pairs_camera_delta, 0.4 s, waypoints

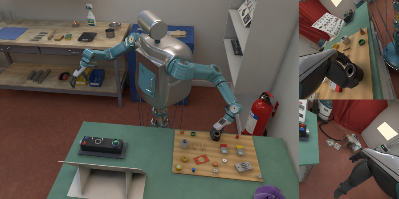R -489 -113 1772, 1 77 64, -83 37 -43, 96, tips 15 -12 123, 21 106 124, 4 106 125. L 446 233 1647, 2 77 63, 87 -32 37, 48, tips 15 -16 124, 24 -79 125, 6 -79 125. Base. Camera 1283, -1 -77 -64

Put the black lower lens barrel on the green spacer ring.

R: position x=+0 y=+0 z=+0 | L: position x=-5 y=-2 z=-7 rotation rx=+0.0 ry=-0.4 rz=-0.3 grip=-18 thumb thumb_x=+1 thumb_y=-26 thumb_z=-5 index index_x=-1 index_y=+14 index_z=-2 middle middle_x=+0 middle_y=+12 middle_z=-3 | base forward=+0 left=+0 turn_left=+0.0
